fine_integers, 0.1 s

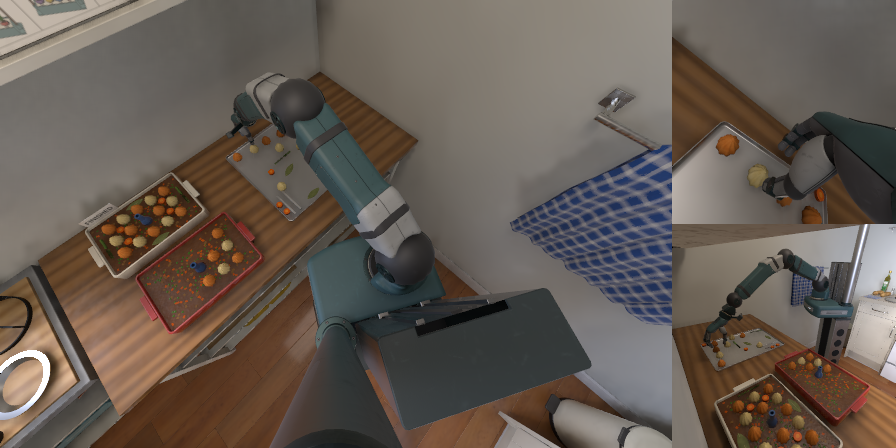R 705 335 87, 0 2 -100, 91 42 0, 46, tips 15 17 125, 21 77 126, 4 77 126. Base. Camera -5 159 790, 35 -9 -93, -25 -97 0
70537,33534,8677,-16848,-26365,-210,4550,1464,1653,12462,2065,7694,12579,431,7714,12595,0,0,0

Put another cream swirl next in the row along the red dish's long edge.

70699,33377,7422,-16863,-26406,-392,4531,1470,1627,12462,2062,7713,12581,431,7677,12590,3,2,6
